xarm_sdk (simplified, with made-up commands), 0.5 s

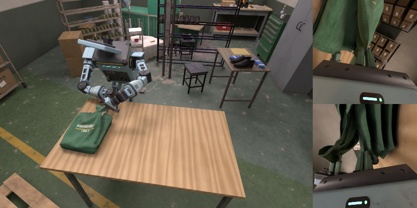R 655 90 88, 97 9 -23, -23 -1 -97, 3. L 726 101 182, 29 -79 -54, 29 -46 84, 6. Base. Camera 1582 641 1045, -75 -10 -65, -14 99 1
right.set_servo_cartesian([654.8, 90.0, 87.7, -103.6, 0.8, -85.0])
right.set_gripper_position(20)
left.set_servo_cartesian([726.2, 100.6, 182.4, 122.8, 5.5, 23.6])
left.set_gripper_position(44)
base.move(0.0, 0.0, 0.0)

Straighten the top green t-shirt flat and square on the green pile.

right.set_servo_cartesian([658.6, 69.5, 86.3, -103.6, 0.8, -85.1])
right.set_gripper_position(25)
left.set_servo_cartesian([726.2, 100.4, 182.3, 122.7, 5.5, 23.6])
left.set_gripper_position(37)
base.move(0.1, 0.0, 0.0)
